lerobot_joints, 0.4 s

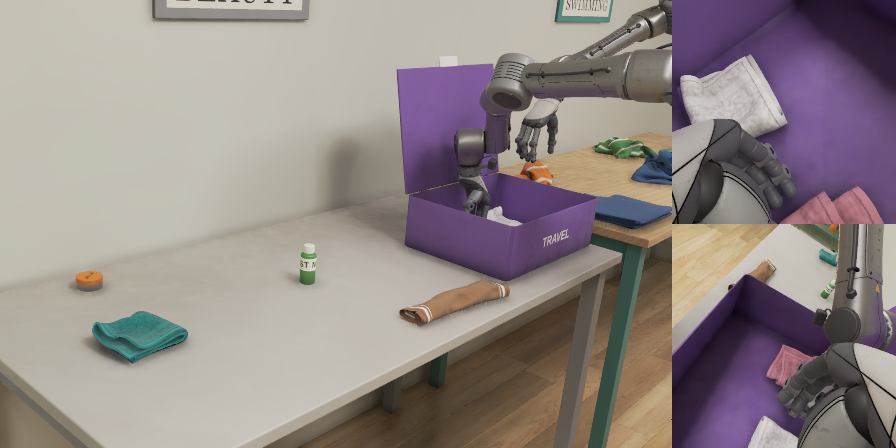R joints 99 57 -108 109 118 -35 -29, 591 -140 243, -8 -14 -99, 12 98 -15, 74, tips 11 6 134, 25 96 136, 7 97 135, -12 97 131. L joints 83 19 -109 64 112 -47 -36, 666 52 40, -7 45 -89, 0 89 45, 31, tips 15 -27 134, 25 -74 135, 7 -74 136, -11 -75 131. Torso joints 826. Base. Camera -442 1720 667, 66 -68 -31, -70 -71 7
{"right_j1.pos": 98.8, "right_j2.pos": 57.1, "right_j3.pos": -108.0, "right_j4.pos": 109.3, "right_j5.pos": 118.3, "right_j6.pos": -35.2, "right_j7.pos": -29.4, "right_grip.pos": 72, "right_thumb_x.pos": 11.2, "right_thumb_y.pos": 5.6, "right_thumb_z.pos": 134.3, "right_index_x.pos": 25.2, "right_index_y.pos": 96.2, "right_index_z.pos": 135.8, "right_middle_x.pos": 6.8, "right_middle_y.pos": 96.5, "right_middle_z.pos": 135.4, "right_ring_x.pos": -11.8, "right_ring_y.pos": 97.0, "right_ring_z.pos": 131.5, "left_j1.pos": 82.7, "left_j2.pos": 19.2, "left_j3.pos": -109.1, "left_j4.pos": 64.1, "left_j5.pos": 111.7, "left_j6.pos": -47.5, "left_j7.pos": -36.1, "left_grip.pos": 30, "left_thumb_x.pos": 14.7, "left_thumb_y.pos": -27.2, "left_thumb_z.pos": 134.4, "left_index_x.pos": 25.1, "left_index_y.pos": -74.3, "left_index_z.pos": 135.3, "left_middle_x.pos": 6.5, "left_middle_y.pos": -74.5, "left_middle_z.pos": 135.6, "left_ring_x.pos": -11.3, "left_ring_y.pos": -75.1, "left_ring_z.pos": 131.2, "t1.pos": 825.6, "forward.pos": 0.0, "left.pos": 0.0, "turn_left.pos": 0.0}

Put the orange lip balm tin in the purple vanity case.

{"right_j1.pos": 98.7, "right_j2.pos": 57.0, "right_j3.pos": -108.1, "right_j4.pos": 109.3, "right_j5.pos": 118.2, "right_j6.pos": -35.1, "right_j7.pos": -29.4, "right_grip.pos": 72, "right_thumb_x.pos": 11.6, "right_thumb_y.pos": 5.3, "right_thumb_z.pos": 134.4, "right_index_x.pos": 25.2, "right_index_y.pos": 96.4, "right_index_z.pos": 135.8, "right_middle_x.pos": 6.8, "right_middle_y.pos": 96.7, "right_middle_z.pos": 135.4, "right_ring_x.pos": -11.8, "right_ring_y.pos": 97.2, "right_ring_z.pos": 131.5, "left_j1.pos": 84.4, "left_j2.pos": 26.7, "left_j3.pos": -106.2, "left_j4.pos": 72.8, "left_j5.pos": 114.2, "left_j6.pos": -43.9, "left_j7.pos": -38.1, "left_grip.pos": 41, "left_thumb_x.pos": 13.5, "left_thumb_y.pos": -20.0, "left_thumb_z.pos": 134.4, "left_index_x.pos": 25.1, "left_index_y.pos": -81.2, "left_index_z.pos": 135.3, "left_middle_x.pos": 6.6, "left_middle_y.pos": -81.3, "left_middle_z.pos": 135.6, "left_ring_x.pos": -11.3, "left_ring_y.pos": -81.6, "left_ring_z.pos": 131.2, "t1.pos": 826.6, "forward.pos": 0.0, "left.pos": -0.1, "turn_left.pos": 0.0}
